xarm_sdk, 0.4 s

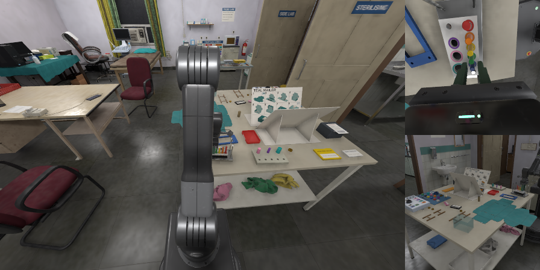R 481 -110 70, 0 0 -100, -99 13 0, 22. Base. Head -4 40. Camera -84 -6 674, 76 -5 -64, -7 -100 0
arm.set_servo_cartesian([481.2, -110.5, 70.3, -179.8, -0.1, -97.2])
arm.set_gripper_position(173)
base.move(0.0, 0.0, 0.0)
head.move(-4.0, 40.1)

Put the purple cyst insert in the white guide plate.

arm.set_servo_cartesian([481.1, -111.8, 122.5, -179.7, -0.1, -97.2])
head.move(-3.9, 40.1)
